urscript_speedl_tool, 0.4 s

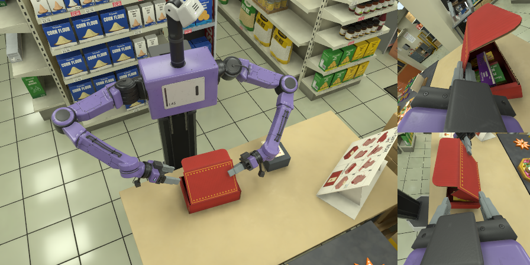R -124 1174 736, 79 58 18, 38 -24 -90, 69. L 127 1233 786, -88 19 -44, -19 71 68, 8. Base. Camera 2181, -1 77 64, 100 1 0

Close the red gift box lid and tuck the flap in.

speedl(in_tool([0.090, -0.003, 0.019, 0.29, -0.57, 0.25]), a=5) # right
rq_move(50) # right
speedl(in_tool([0.000, 0.000, 0.000, 0.00, 0.00, 0.00]), a=5) # left
rq_move(236) # left
set_base([0.000, 0.000, 0.000])
